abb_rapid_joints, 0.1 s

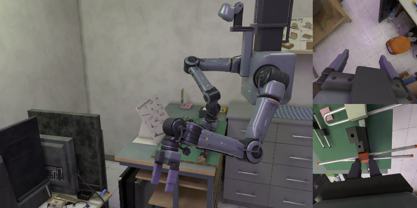R joints 95 4 -124 124 -66 -22 132, 297 -52 120, 18 -5 -98, -95 25 -18, 25. L joints 21 29 16 90 10 -98 -3, 524 622 243, 21 42 -88, 53 -81 -27, 94. Torso joints 536. Base. Camera 473 1399 769, 8 -96 -28, -100 -8 -2
T_ROB_R: MoveAbsJ [94.7,3.7,-123.8,124.2,-66.3,-22.0,132.0], vmax, fine, tool0;
T_ROB_R: g_MoveTo 25.0;
T_ROB_L: MoveAbsJ [21.2,28.9,16.5,90.0,10.0,-98.1,-3.1], vmax, fine, tool0;
T_ROB_L: g_MoveTo 94.0;
Set_torso [536.3];
Set_base [0.0,0.0,0.0];

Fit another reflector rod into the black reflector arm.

T_ROB_R: MoveAbsJ [94.6,7.1,-123.1,122.9,-63.8,-18.4,126.6], vmax, fine, tool0;
T_ROB_R: g_MoveTo 0.0;
